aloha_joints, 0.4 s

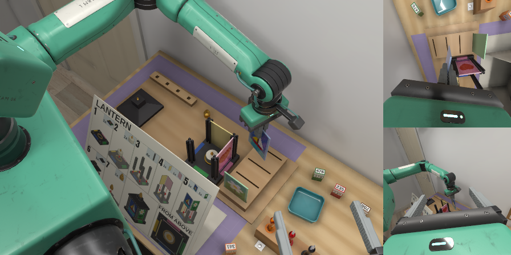R joints -3 44 43 133 -58 71 -29, 394 -330 472, 47 88 -7, 88 -47 1, 110. L joints 93 11 -104 91 -87 76 -15, 556 -47 194, 0 -1 -100, -100 7 0, 2. Torso joints 691. Camera 145 -396 1035, 28 47 -84, 82 -57 -5
[1.625, 0.191, -1.812, 1.587, -1.520, 1.329, -0.258, 0.02, -0.054, 0.771, 0.755, 2.328, -1.018, 1.245, -0.509, 1.00, 0.691]

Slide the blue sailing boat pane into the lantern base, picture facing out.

[1.716, 0.334, -1.739, 1.781, -1.458, 1.416, -0.782, 0.00, -0.060, 0.764, 0.755, 2.328, -1.021, 1.248, -0.516, 1.00, 0.694]
